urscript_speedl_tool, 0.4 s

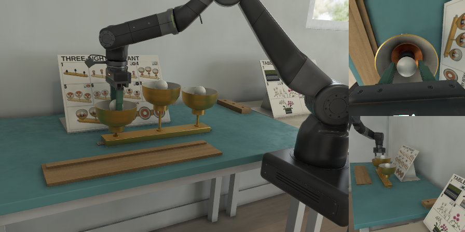R -178 286 1029, 0 100 0, -43 0 90, 53. Base. Camera 416, 2 29 96, 100 -6 0

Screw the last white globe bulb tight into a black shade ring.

speedl(in_tool([0.000, 0.000, 0.000, 0.00, -0.02, -0.20]), a=5)
rq_move(119)
set_base([0.000, 0.000, 0.000])
